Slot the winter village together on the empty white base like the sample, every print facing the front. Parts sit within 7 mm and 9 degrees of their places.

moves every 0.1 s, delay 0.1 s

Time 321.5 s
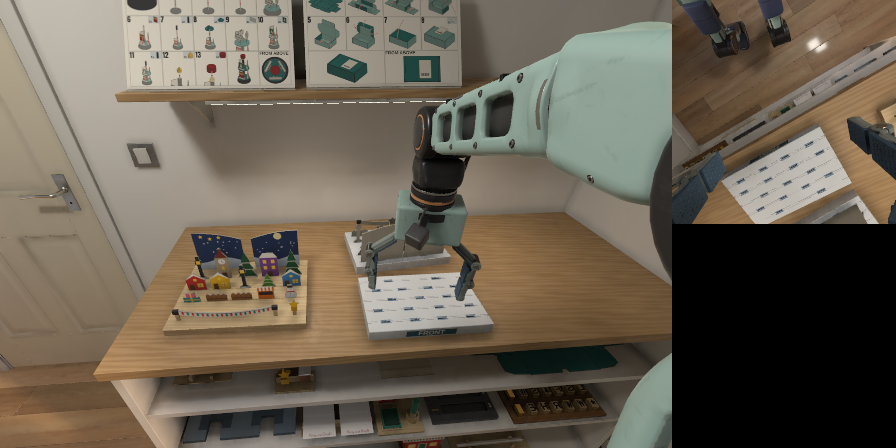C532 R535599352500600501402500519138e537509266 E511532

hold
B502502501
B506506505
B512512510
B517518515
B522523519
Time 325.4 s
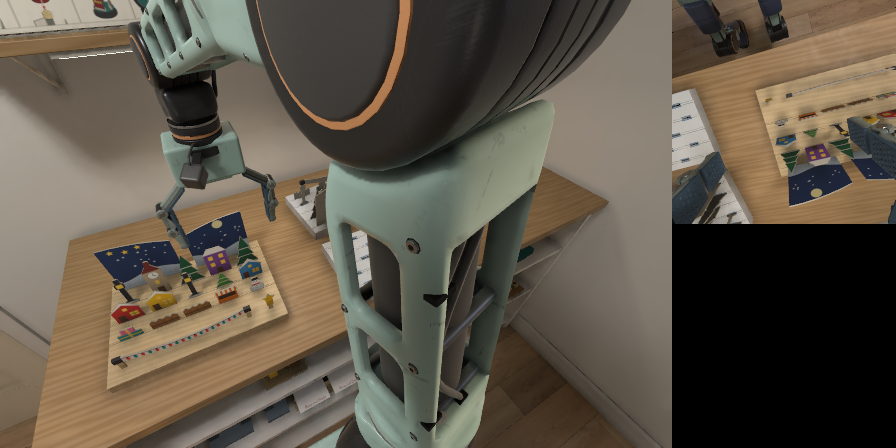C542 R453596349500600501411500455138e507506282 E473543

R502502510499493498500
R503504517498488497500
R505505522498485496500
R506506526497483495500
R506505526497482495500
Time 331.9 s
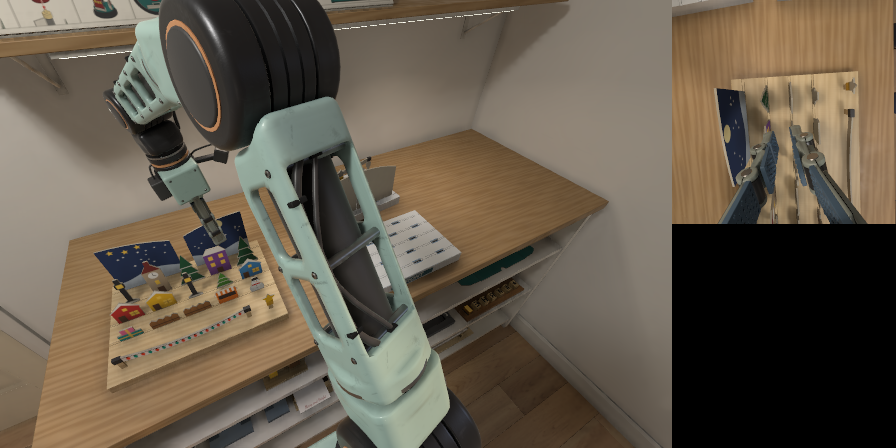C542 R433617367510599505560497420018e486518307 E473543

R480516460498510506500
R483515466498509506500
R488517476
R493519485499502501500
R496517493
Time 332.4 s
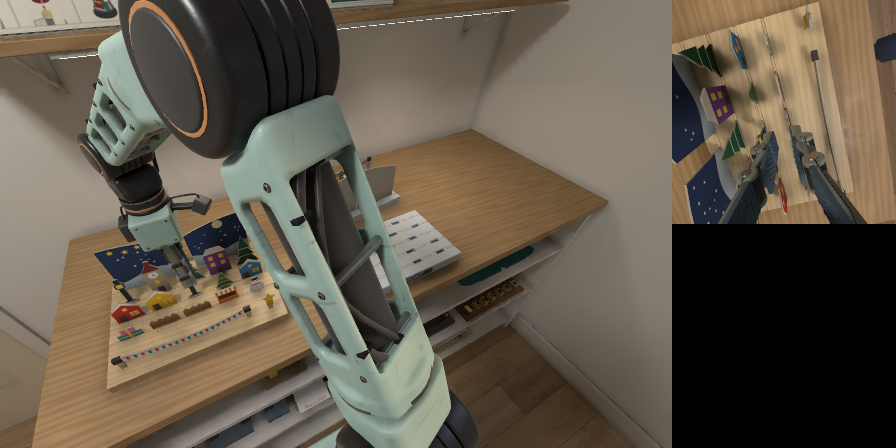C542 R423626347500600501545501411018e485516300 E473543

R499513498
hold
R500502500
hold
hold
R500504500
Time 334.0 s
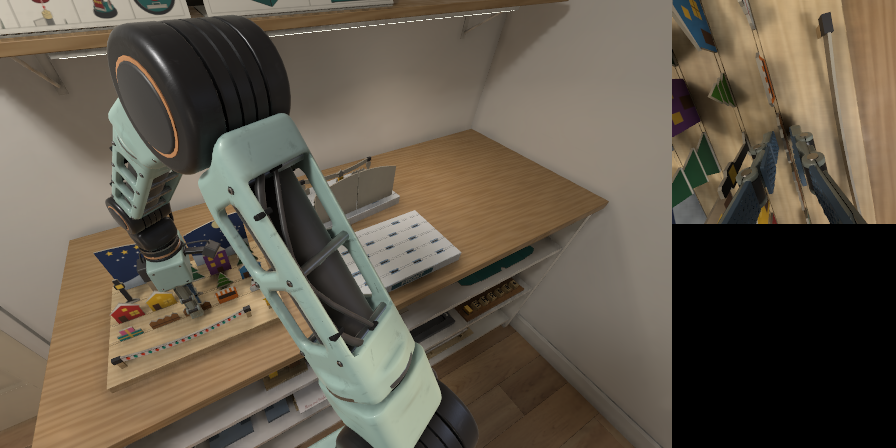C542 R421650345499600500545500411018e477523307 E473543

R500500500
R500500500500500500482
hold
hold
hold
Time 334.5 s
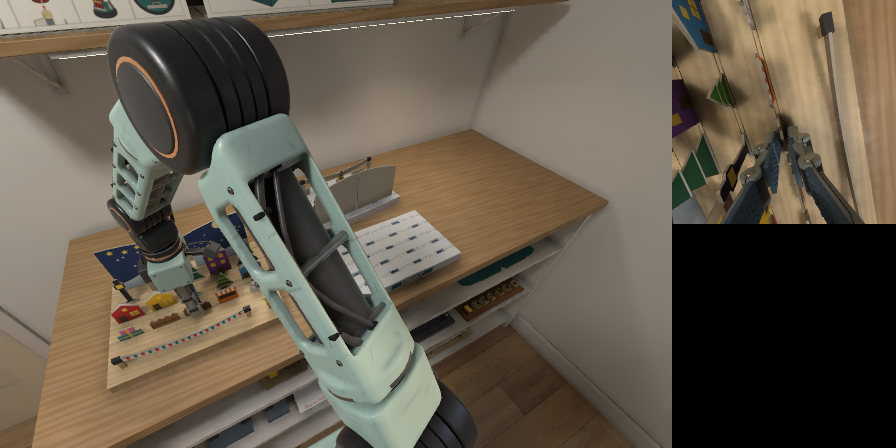C542 R421650345499600500545501411007e477523307 E473543

hold
hold
R500499500
R500494500
R500489500
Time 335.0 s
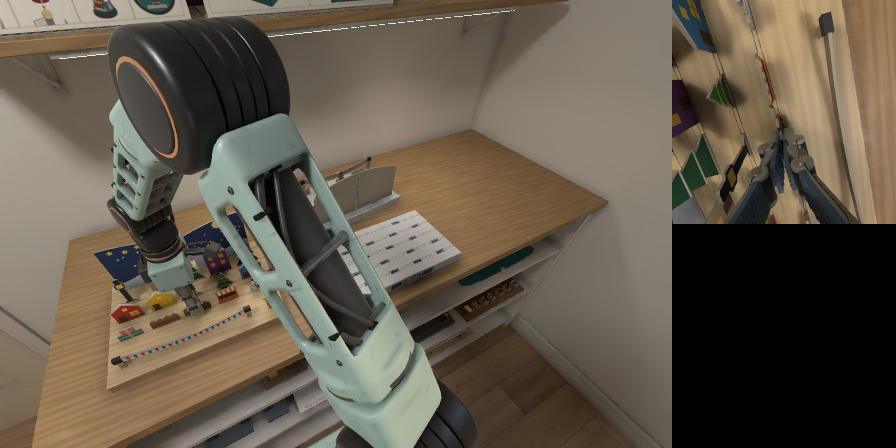C542 R421650345499600500545500411002e477523307 E473543

R500482500
R501475501
R509469503
R518466505
R530475508
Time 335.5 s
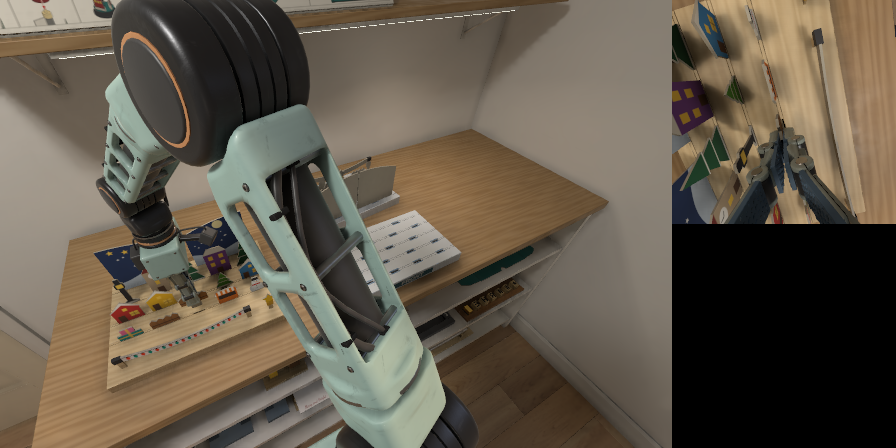C542 R423639346499600501545501411002e482519304 E473543

R538488511
R545497514
R551500516
R555501516
R554500516
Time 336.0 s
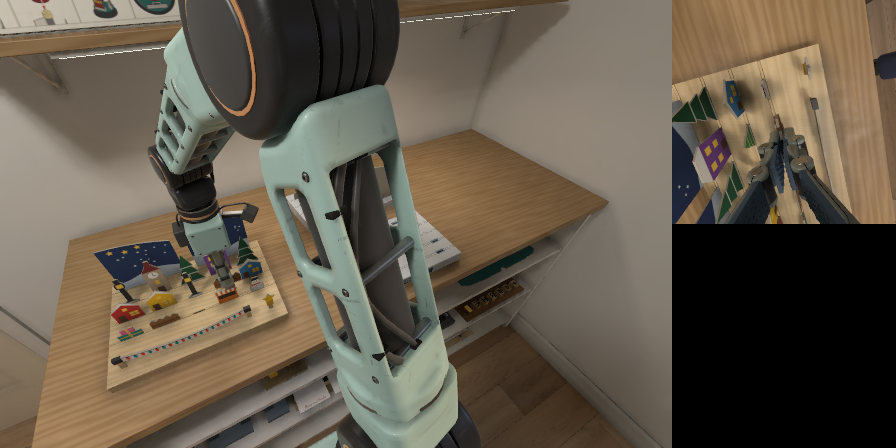C542 R447632353499600500545501411002e498511299 E473543

R552500516
R553501516
R554501516500499499500
R554500516
R554500516
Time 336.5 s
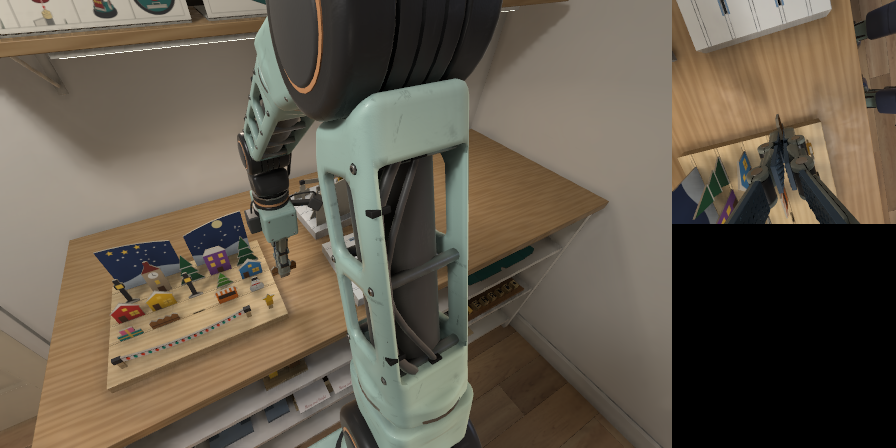C542 R477633362499600500546501411002e507509298 E473543

R553501516
R554501517
R553500516500499499500
R553500516
R554501516
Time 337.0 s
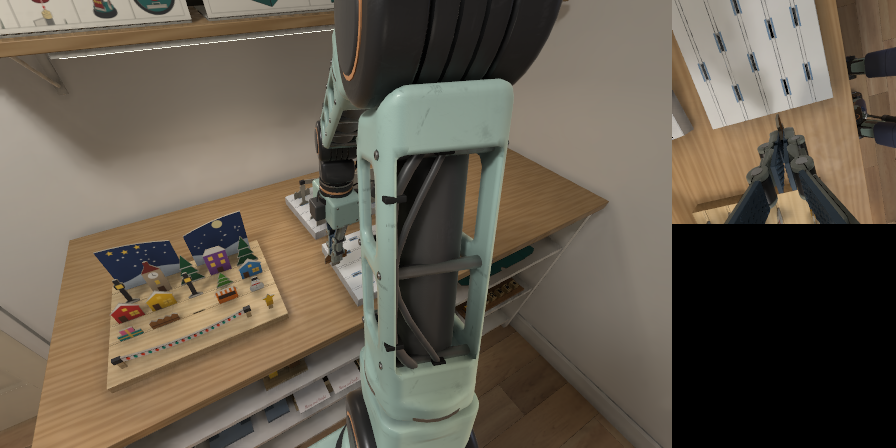C542 R503633369499600500546500411002e512510300 E473543

R554501517e508504513
R553500516
R552500516
R554501516
R554501517
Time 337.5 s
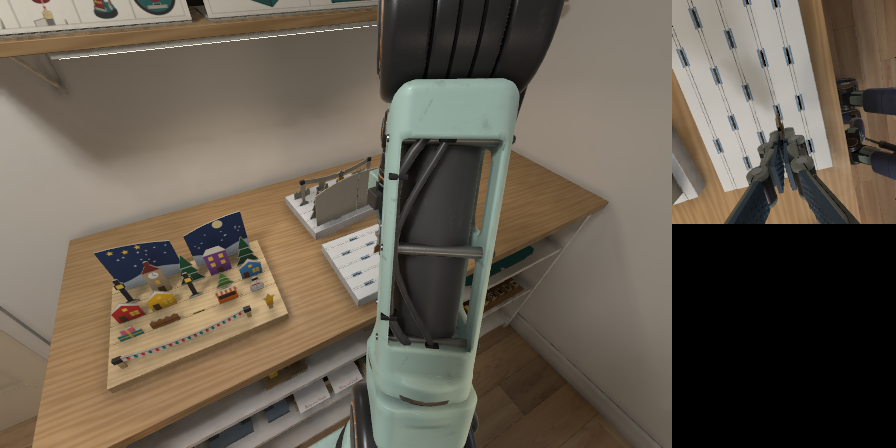C542 R535633379500600500547500412002e520513310 E473543

R553500516
R551500516
R548501515
R539503512
R531505509
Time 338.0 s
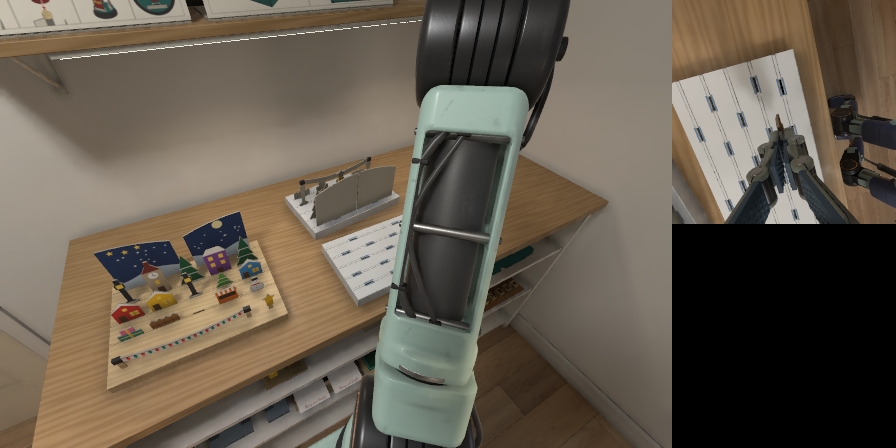C542 R562634387500600499547499412002e531520320 E473543

R519508506
R509509503
R502506501
hold
hold
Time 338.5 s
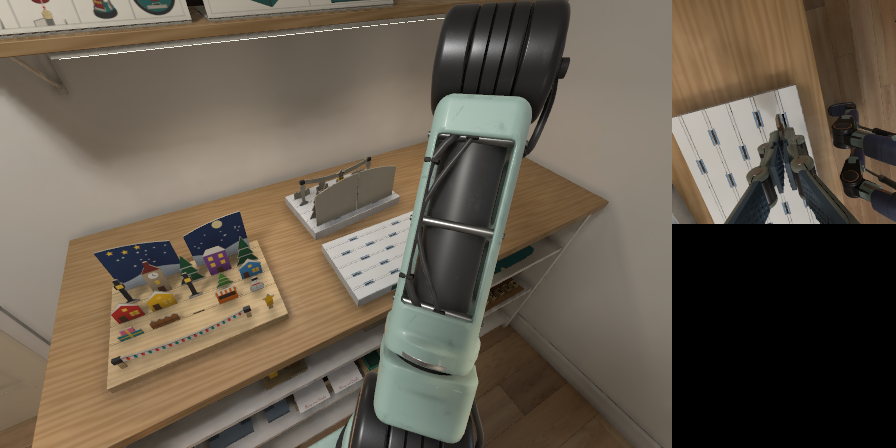C542 R569637389500600500547500412002e533522323 E473543

hold
R501502500
R501505500
R502507500
R502509499
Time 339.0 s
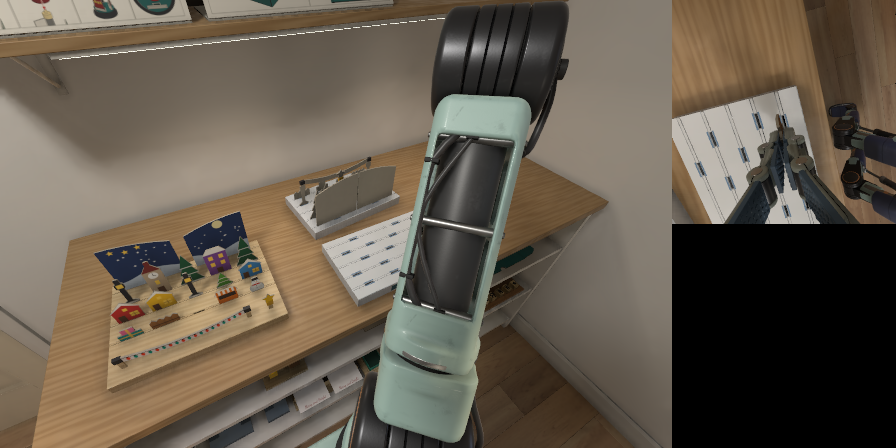C542 R570638389500600500547500412002e533523323 E473543

R502510499501501500500
R501510500
R500508500
R500507500
R500508500
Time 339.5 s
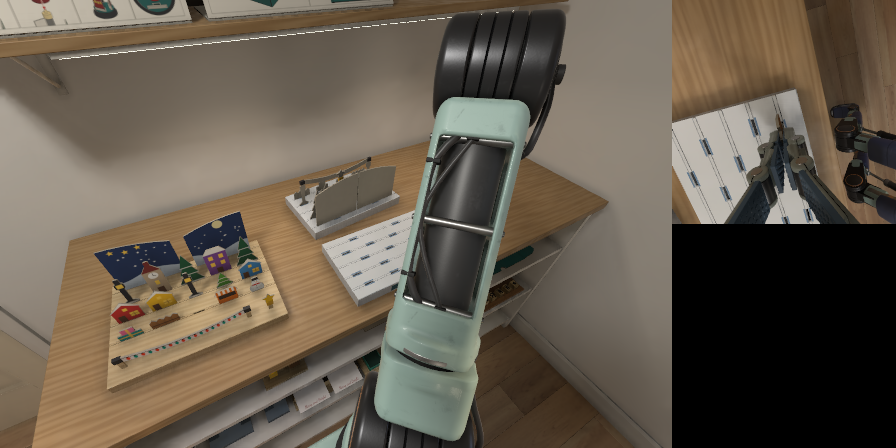C542 R570644389500600501546500411002e535524325 E473543

R500511500
R500511500
R500509500
R500505500
hold
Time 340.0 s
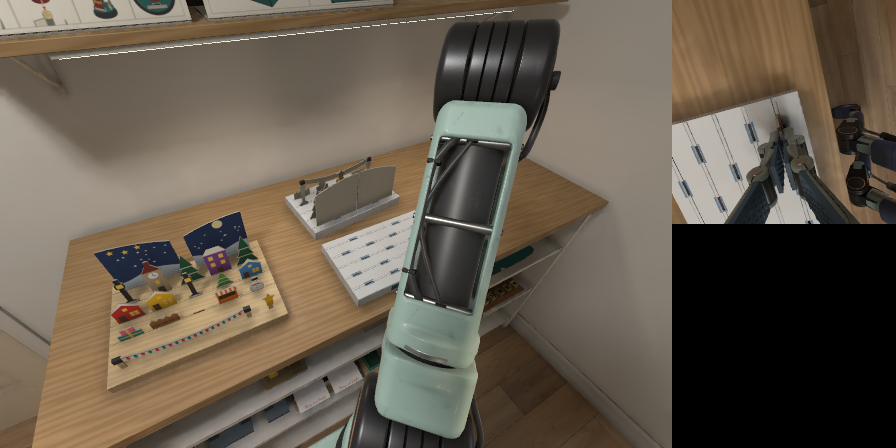C542 R570648389500600501546500411002e536526327 E473543

hold
R500500500500500500512
hold
hold
hold
hold
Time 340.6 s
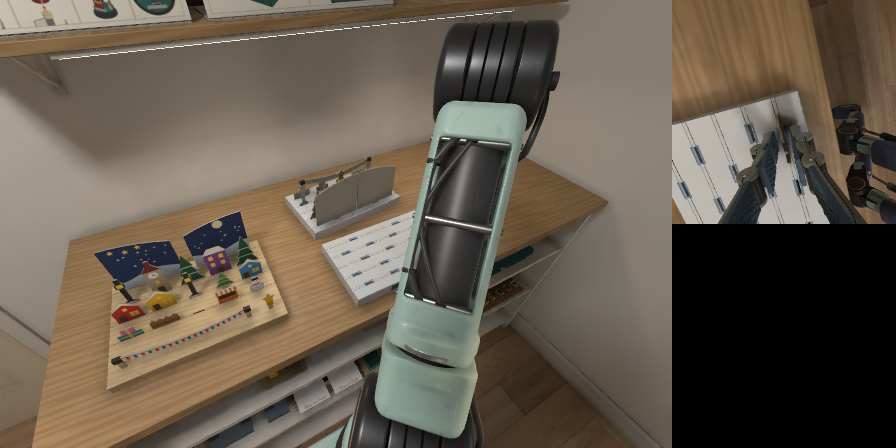C542 R570648389500600501546500411018e536526327 E473543

R500495500
R500489500
R500481500
R498477499
R490481496
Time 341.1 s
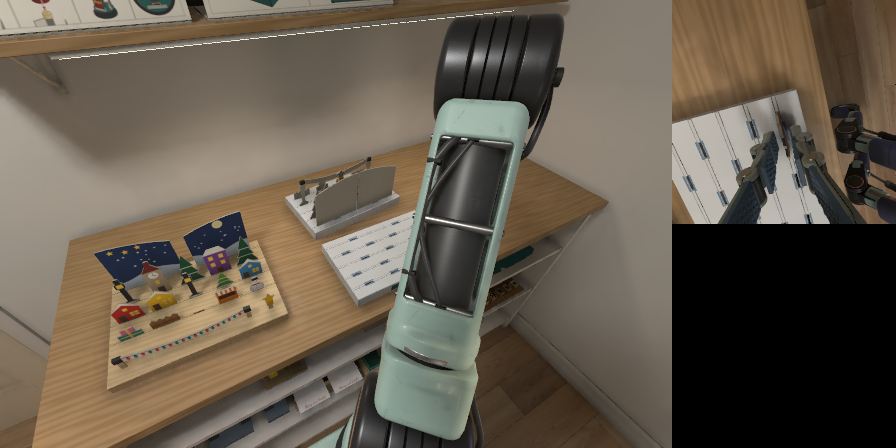C542 R570644389500600501546500411018e535524325 E473543

R479487493
R468494490
R460497487e479488486
R453498484
R450498483
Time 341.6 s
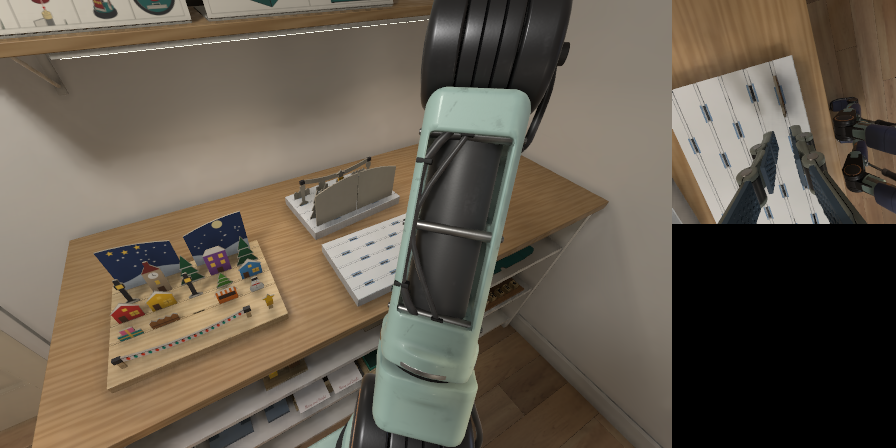C542 R555638384500600501546501411018e525517315 E473543

R449499483
R447499483
R447499483
R448499482
R449499482
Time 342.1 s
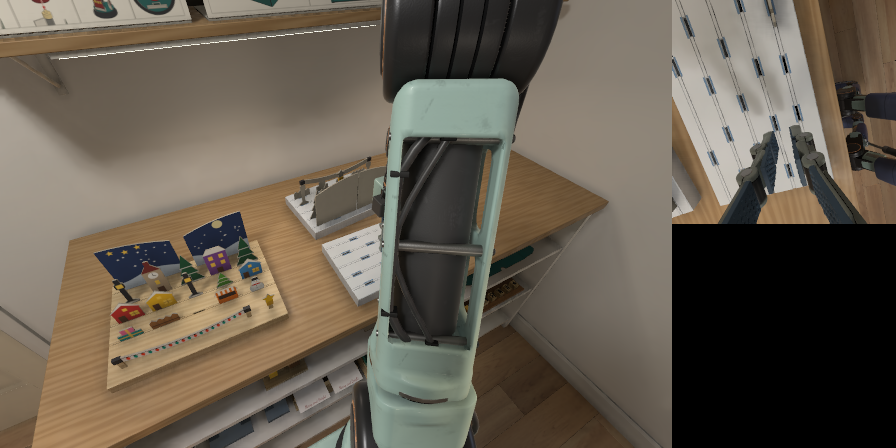C542 R526637375501600501546501411018e516511305 E473543

R449498483499500501500
R448498483
R447499483
R448499483
R449499483
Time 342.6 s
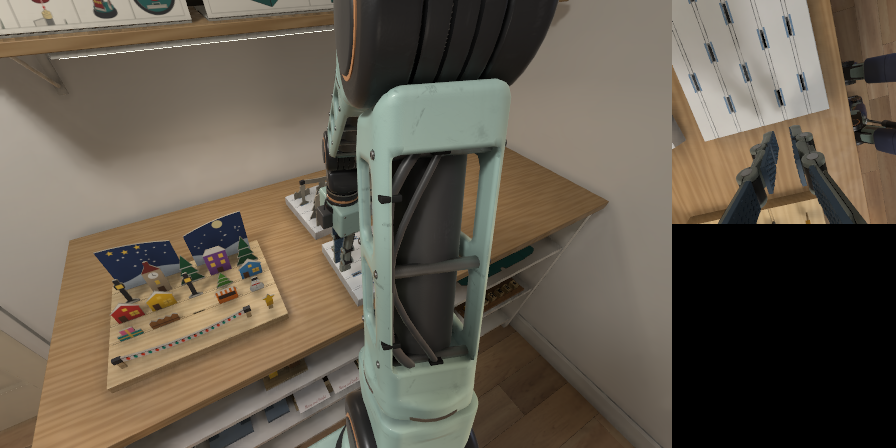C542 R498636365500600501546501411018e510509299 E473543

R448499482500501501500
R448499483
R447499483
R448499483
R448500482
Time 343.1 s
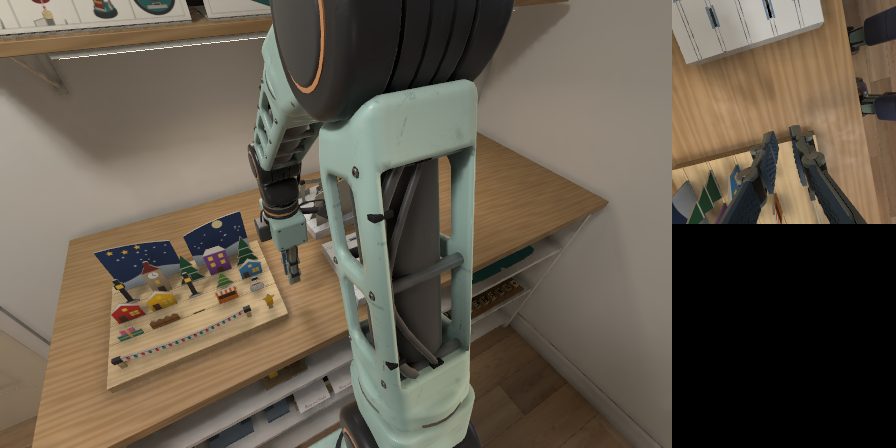C542 R472636357500600501545501411018e504509297 E473543

R448500483
R448501483
R447501483
R448501483
R448502483e474509502
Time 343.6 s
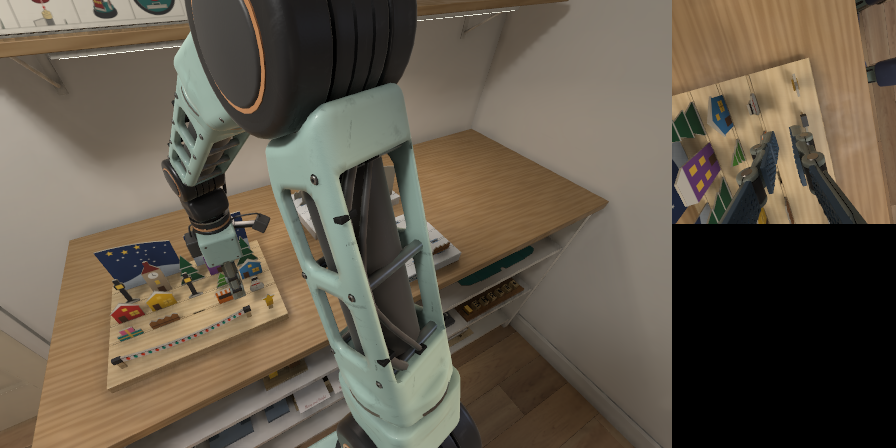C542 R444636347500600501545501411018e494512298 E473543

R448502483
R448502483
R448502483
R449502483
R450502483
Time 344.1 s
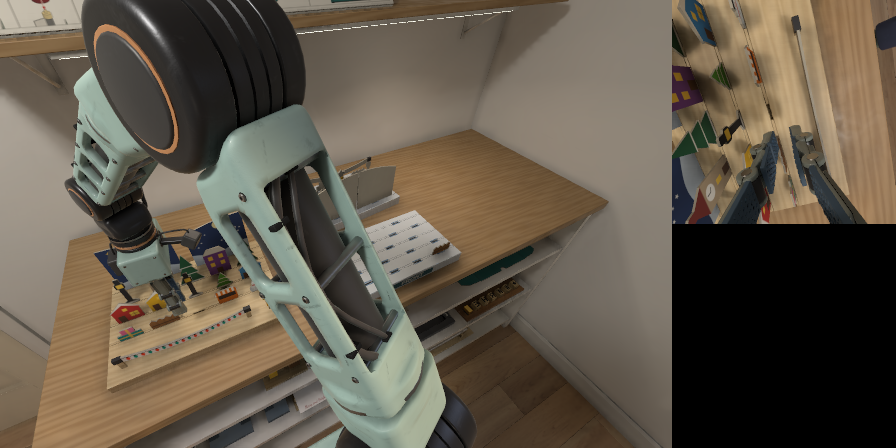C542 R416637338500600501545501411018e479519300 E473543

R454502485
R462504488
R470506490
R482508494
R491509497
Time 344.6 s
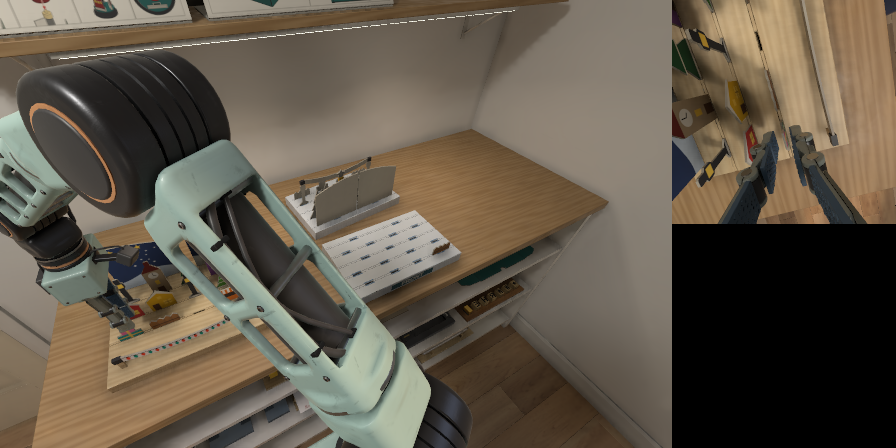C542 R392639330499600500545501411018e464529300 E473543

R498506500
hold
hold
hold
R500500500
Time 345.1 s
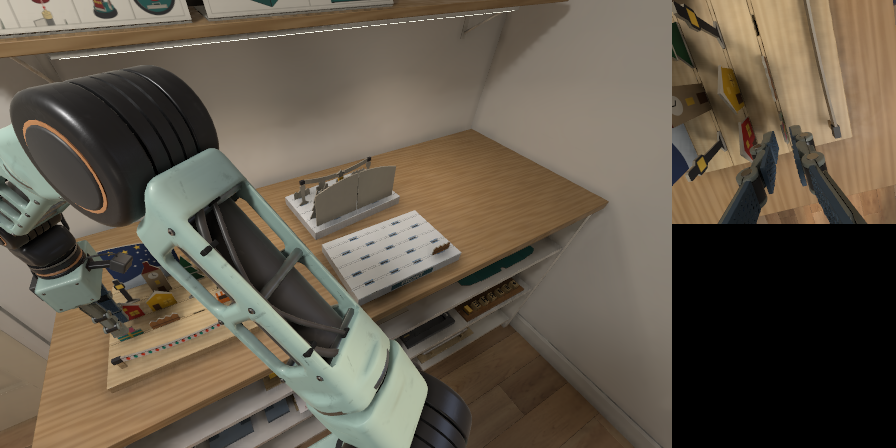C542 R391641330499600501545501411018e463529301 E473543

R500502500
R500506500
R500512500
R500518500
R500518500
R501514500
